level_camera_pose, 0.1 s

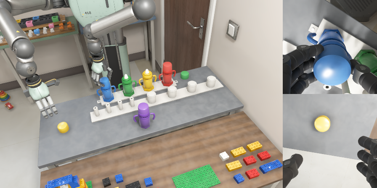R -502 720 720, 0 100 1, 53 0 -85, 85, tips 0 -52 145, 23 51 146, 0 51 147, -23 50 147. L -277 783 970, -1 100 0, 73 0 68, 47, tips 0 36 145, 23 -18 145, 0 -29 146, -23 -20 145. Base. Camera 933, -5 68 73, 100 7 0
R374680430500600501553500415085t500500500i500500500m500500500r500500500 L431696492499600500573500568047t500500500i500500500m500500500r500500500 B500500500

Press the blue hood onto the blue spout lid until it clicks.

R374680430500600501553501415085t500499500 L431700493499600501573500568031t500451475i500520492m500530490r500522492
